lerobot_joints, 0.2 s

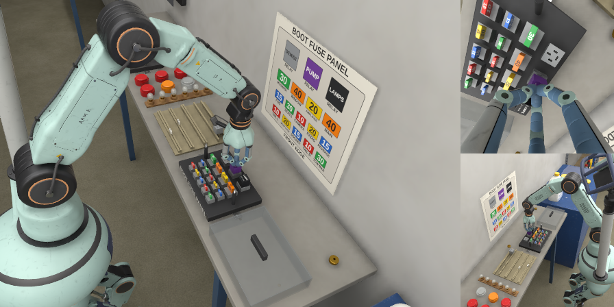R joints -1 24 102 0 46 2, 484 8 963, 1 0 -100, 100 -2 1, 0, tips 0 -8 147, 5 3 147, -7 3 147. Torso joints 278. Base. Camera 61 -675 1753, 37 63 -69, 89 -44 7
{"j1.pos": -0.8, "j2.pos": 23.9, "j3.pos": 101.5, "j4.pos": 0.1, "j5.pos": 46.2, "j6.pos": 1.7, "grip.pos": 0, "thumb_x.pos": 0.0, "thumb_y.pos": -8.1, "thumb_z.pos": 146.9, "index_x.pos": 5.0, "index_y.pos": 2.8, "index_z.pos": 147.0, "middle_x.pos": -7.2, "middle_y.pos": 3.0, "middle_z.pos": 147.0, "t1.pos": 278.3, "forward.pos": 0.0, "left.pos": 0.0, "turn_left.pos": 0.0}

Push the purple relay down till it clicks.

{"j1.pos": -0.8, "j2.pos": 25.4, "j3.pos": 101.6, "j4.pos": -0.1, "j5.pos": 44.9, "j6.pos": 1.9, "grip.pos": 28, "thumb_x.pos": 0.0, "thumb_y.pos": 23.9, "thumb_z.pos": 122.9, "index_x.pos": -32.0, "index_y.pos": -18.2, "index_z.pos": 108.0, "middle_x.pos": 30.8, "middle_y.pos": -18.0, "middle_z.pos": 109.0, "t1.pos": 277.6, "forward.pos": 0.0, "left.pos": 0.0, "turn_left.pos": 0.0}
